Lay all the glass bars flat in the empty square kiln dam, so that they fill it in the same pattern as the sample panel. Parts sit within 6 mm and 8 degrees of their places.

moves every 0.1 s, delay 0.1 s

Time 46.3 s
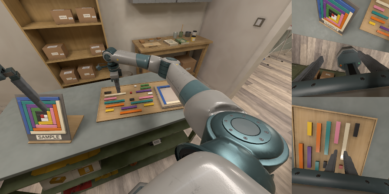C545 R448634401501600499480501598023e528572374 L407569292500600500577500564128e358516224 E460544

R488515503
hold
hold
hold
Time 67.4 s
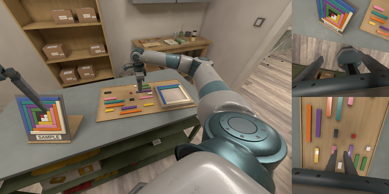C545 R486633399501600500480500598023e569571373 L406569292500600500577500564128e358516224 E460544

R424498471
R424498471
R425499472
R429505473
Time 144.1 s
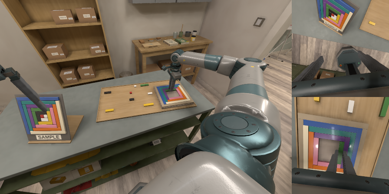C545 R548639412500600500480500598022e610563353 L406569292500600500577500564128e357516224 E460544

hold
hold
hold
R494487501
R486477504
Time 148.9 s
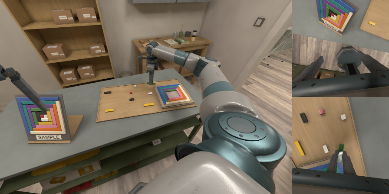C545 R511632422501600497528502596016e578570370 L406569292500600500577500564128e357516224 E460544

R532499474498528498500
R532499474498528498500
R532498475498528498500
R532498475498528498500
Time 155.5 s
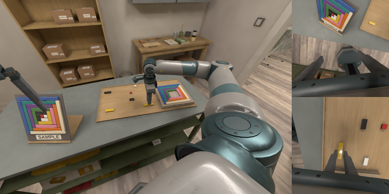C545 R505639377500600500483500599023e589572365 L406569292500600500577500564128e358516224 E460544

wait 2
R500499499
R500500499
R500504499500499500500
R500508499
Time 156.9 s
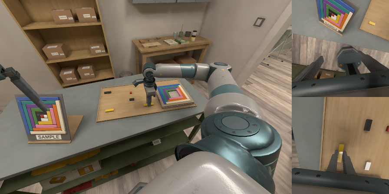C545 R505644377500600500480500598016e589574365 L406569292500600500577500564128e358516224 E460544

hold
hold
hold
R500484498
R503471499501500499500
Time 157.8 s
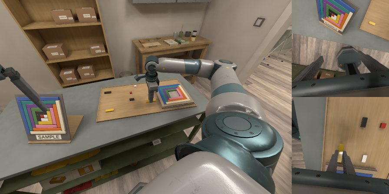C545 R510634378501600501480500598016e592571365 L406569292500600500577500564128e358516224 E460544

R569494524501501496500
R572497525501501496500
R572498525501501495500
R571498525501500495500
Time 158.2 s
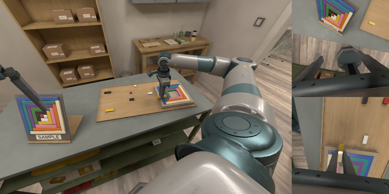C545 R530632386505600501480500598016e605565357 L406569292500600500577500564128e357516224 E460544

R567498523501500495500
R560499521501500496500
R544503515501500498500
R528507509
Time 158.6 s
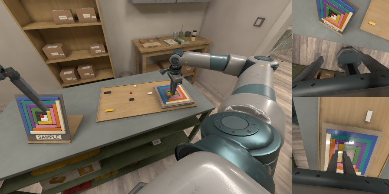C545 R550632393509600502481500598016e615560349 L406569292500600500577500564128e357516224 E460544

R513507503500500501500
hold
hold
hold
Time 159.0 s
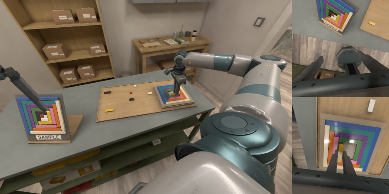C545 R554634395509600502481500598016e619558346 L406569292500600500577500564128e357516224 E460544

hold
R500503498
R499506497500499501500
R499508497
R498507497
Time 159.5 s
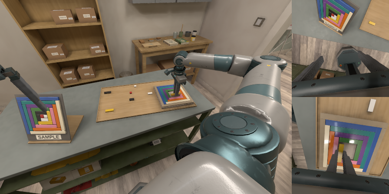C545 R554635395509600502480500598016e619558346 L406569292500600500577500564128e357516224 E460544

R498505498500500501500
R498503498500500501500
R498502498500500503500
R499502497500500504500
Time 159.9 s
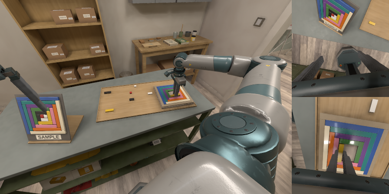C545 R554638395508600501480500598016e619558346 L406569292500600500577500564128e357516224 E460544

R500502496499500506500
R501503495499500506500
R501502496499500505500
hold
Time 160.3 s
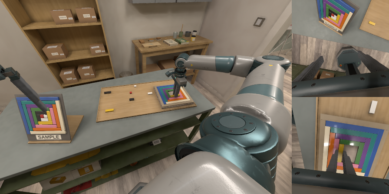C545 R554639394503600501480500598016e620557345 L406569292500600500577500564128e357516224 E460544

hold
hold
hold
R500499498500500500510
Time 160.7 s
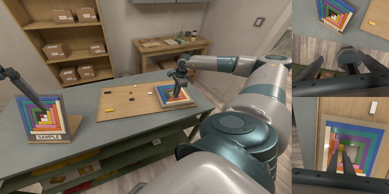C545 R554639394500600500480500598016e621556344 L406569292500600500577500564128e357516224 E460544

R500499498500500500507
hold
hold
hold
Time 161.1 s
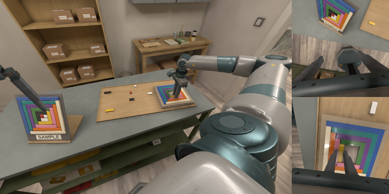C545 R554639394500600500480500598023e621556344 L406569292500600500577500564128e357516224 E460544

hold
R493487497
R484477495
R467475490
R452481486
R438489483e465518532
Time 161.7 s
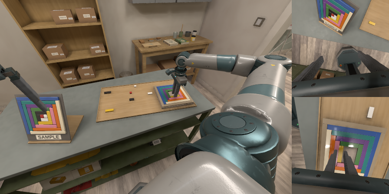C545 R550635393500600500480500598023e620557345 L406569292500600500577500564128e357516224 E460544

R430495481e457521536
R426497480e451520538
R425498479
R424498479
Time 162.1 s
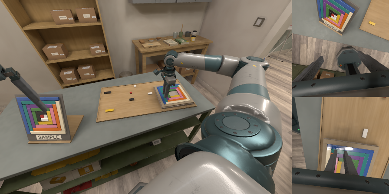C545 R531633388500600500480500598023e609563354 L406569293500600500577500564128e357516224 E460544

R424498478
R424499478
R424499479
R424499479
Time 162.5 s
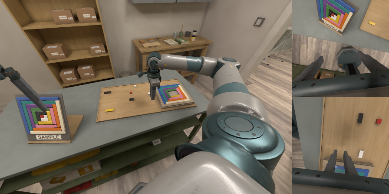C545 R505632381501600500480500598023e586570367 L406569292500600500577500564128e358516224 E460544

R424498479
R424498478
R424498478e423509515
R424499478
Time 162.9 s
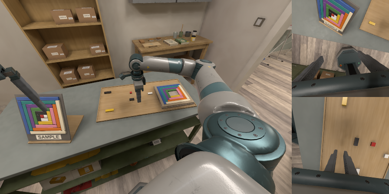C545 R482632375501600500480500598023e564575373 L406569292500600500577500564128e358516224 E460544

R424499479
R424499479
R425500479
R430506480
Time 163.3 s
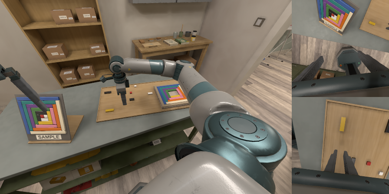C545 R462632369501600500480500598023e546576375 L406569292500600500577500564128e358516224 E460544

R438512482
R455517487
R473519492
R488515496
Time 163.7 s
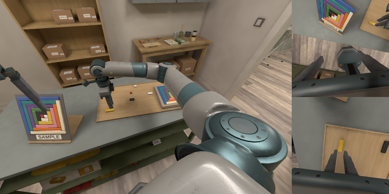C545 R443635364501600500480501598023e526578373 L407569292500600500577500564128e358516224 E460544

R496509498
hold
hold
hold
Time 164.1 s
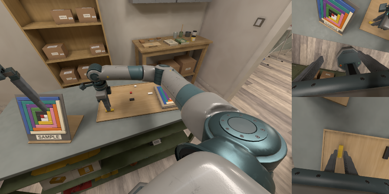C545 R439639363500600500480500598023e523580372 L407569292500600500577500564128e358516224 E460544

hold
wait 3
R502499500
hold
hold
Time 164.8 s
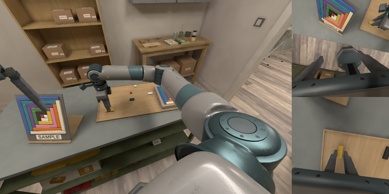C545 R440639363500600500480500598023e524580372 L406569292500600500577500564128e358516224 E460544

hold
hold
R501503498
R501507498
R501511498500501500500
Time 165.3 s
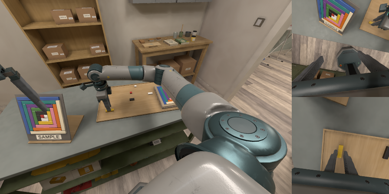C545 R440640363500600500480500598023e524581372 L406569292500600500577500564128e358516224 E460544

R500512499
R500509499
hold
hold
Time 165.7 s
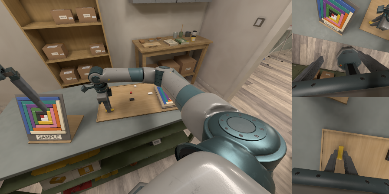C545 R440643363500600500480500598023e524582372 L406569292500600500577500564128e358516224 E460544

R501500499500500500477
hold
hold
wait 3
R501484499
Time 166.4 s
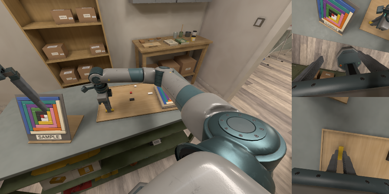C545 R440644363500600500480500598016e524583372 L406569292500600500577500564128e358516224 E460544

R503471500500501500500
R516463504500507500500
R532466510499515500500
R551477516499521500500
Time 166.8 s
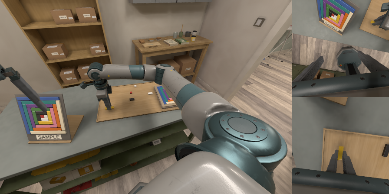C545 R442636364500600500484500599016e525580372 L407569292500600500577500564128e358516224 E460544

R564487521498524499500
R572494523498525499500
R574498523498525499500
R575498524498526499500
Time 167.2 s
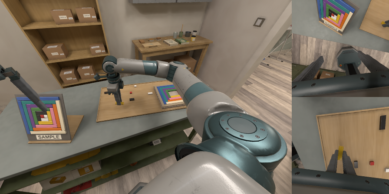C545 R460632370500600498508502600016e541577375 L406569292500600500577500564128e358516224 E460544

R575499523498525498500
R575499523498525498500
R575499524498525498500
R576499524498526498500
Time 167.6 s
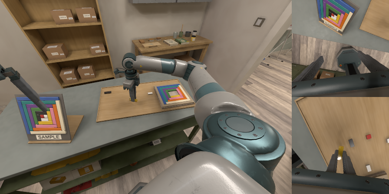C545 R482632378500600496534503594016e563576373 L406569292500600500577500564128e358516224 E460544

R576498524498526498500
R575498524499526498500
R575499523499525497500
R575498524499525497500
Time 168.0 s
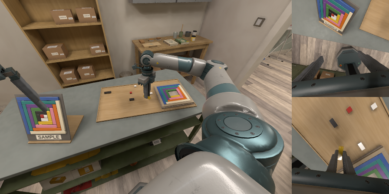C545 R505632385501600494558505581016e584572368 L406569292500600500577500564128e357516224 E460544

R575499523499525497500
R575498524499525497500
R575498524499525497500
R575498524499525497500
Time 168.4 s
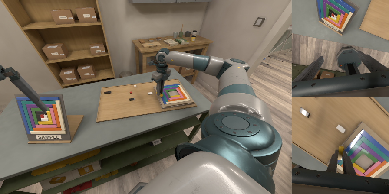C545 R530632394502600492580504560016e604566358 L406569292500600500577500564128e357516224 E460544

R574498523499526497500
R570499521499526497500
R562499519499525497500
R545503513501522497500
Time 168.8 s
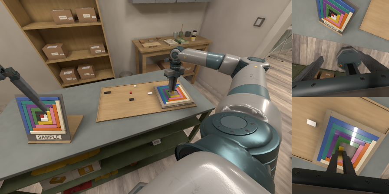C545 R549632401502599490592502540016e612562352 L406569292500600500577500564128e357516224 E460544

R528507508502519498500
R513507503
R505504501502507499500
hold
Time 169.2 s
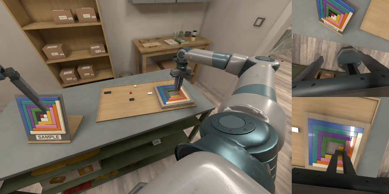C545 R558634404502600491598500522016e616560349 L406569292500600500577500564128e357516224 E460544

hold
R500499498
hold
R500499498
R500502499
R501505500501500501500
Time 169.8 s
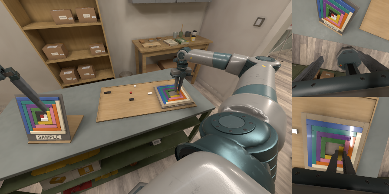C545 R559635404502600491598500520016e616560348 L406569292500600500577500564128e357516224 E460544

R501507500
R501506500
R500503500502500500500
R500501501
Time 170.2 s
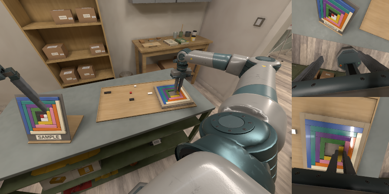C545 R559637404501600492598500520016e617560348 L406569292500600500577500564128e357516224 E460544

R500501500503500500500
R501502500504500501500
R502504499505500501500
R503504499506500502500
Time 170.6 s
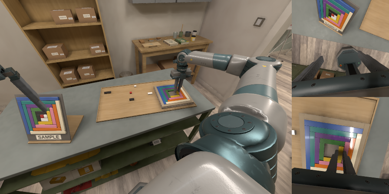C545 R559638405501600494598500520016e617559348 L406569292500600500577500564128e357516224 E460544

R503503499505500501500
hold
hold
hold
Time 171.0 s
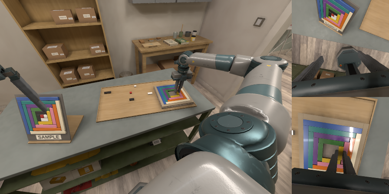C545 R560639405500600500598500520016e619558346 L406569292500600500577500564128e357516224 E460544

hold
R500499499500500500510
R500499499500500500507
hold
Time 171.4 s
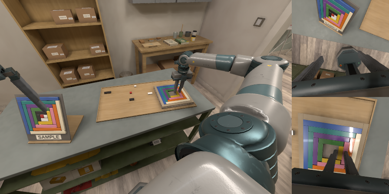C545 R560639405500600500598500520026e620558345 L406569292500600500577500564128e357516224 E460544

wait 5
R499499498
hold
hold
hold
R492487499500495500500
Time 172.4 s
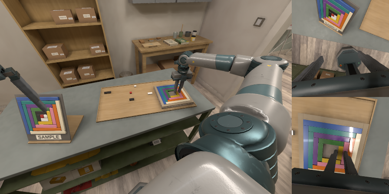C545 R559639405500600500598500520023e619558346 L406569292500600500577500564128e357516224 E460544

R483477499500489500500
R465474500501483500500
R449480500500479500500e471515526
R434489500500477500500e459519534
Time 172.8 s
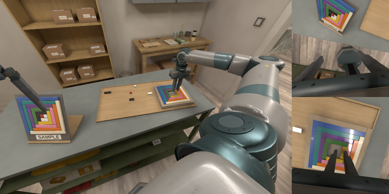C545 R554634405500600500595500531023e618559347 L406569292500600500577500564128e357516224 E460544

R425495501500476500500
R420497502500476500500
R419498501500476500500
R419498501501476500500
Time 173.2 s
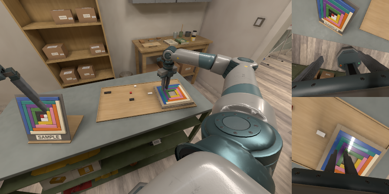C545 R532633405500600500585500553023e605565357 L406569292500600500577500564128e357516224 E460544

R419498501501476500500
R418498501501476500500
R418498501500476500500
R418498501500476500500
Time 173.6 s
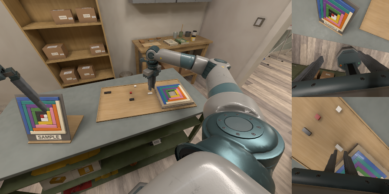C545 R504632406500600500566500575023e580572369 L406569292500600500577500564128e357516224 E460544

R418498501500476501500
R419499500501476501500
R419499501501476501500
R419499501501476500500
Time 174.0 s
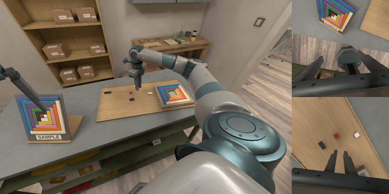C545 R483632407500600499548500588023e564574373 L406569292500600500577500564128e358516224 E460544

R418498501501476500500
R418498501501476500500
R418498501501476501500
R419498501501476501500
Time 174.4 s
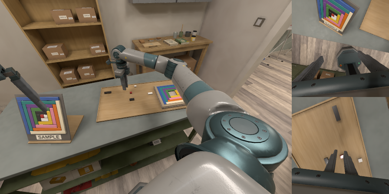C545 R458632407501600499524501597023e539574375 L406569292500600500577500564128e358516224 E460544

R420499501501476501500
R425505501501476500500
R434512501501477500500
R452518500501479501500
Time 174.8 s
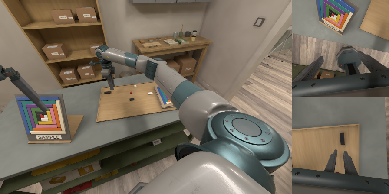C545 R432634408501600499496501600023e507570369 L407569292500600500577500564128e358516224 E460544

R471520500502482501500
R487515500502488501500
hold
hold
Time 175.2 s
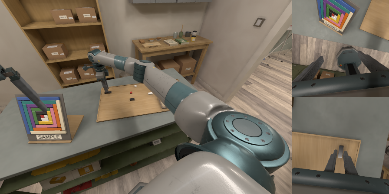C545 R424639408501600500481500598023e498571365 L407569292500600500577500564128e358516224 E460544

hold
hold
R501499499
R502500499
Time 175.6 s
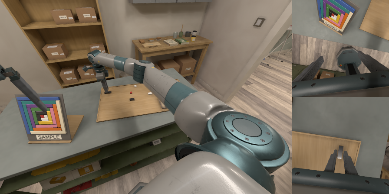C545 R424639408500600500480500598023e498572365 L407569292500600500577500564128e358516224 E460544

R503503499
R503507499500501500500
R503511499
R502512499
R501509499
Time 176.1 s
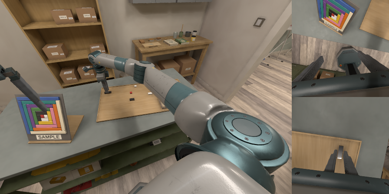C545 R424642408500600500481500598023e499573365 L407569292500600500577500564128e358516224 E460544

hold
R501501499
R501499498500500501477
hold
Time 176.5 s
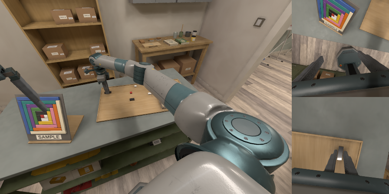C545 R424644408500600500481500598023e498574365 L407569292500600500577500564128e358516224 E460544

hold
R501499499500500500500
hold
hold
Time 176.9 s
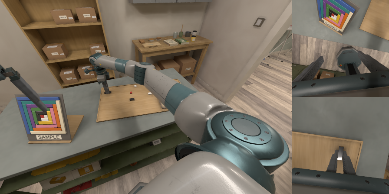C545 R424644408500600500481500598016e499574365 L407569292500600500577500564128e358516224 E460544

hold
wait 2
R502499499
hold
hold
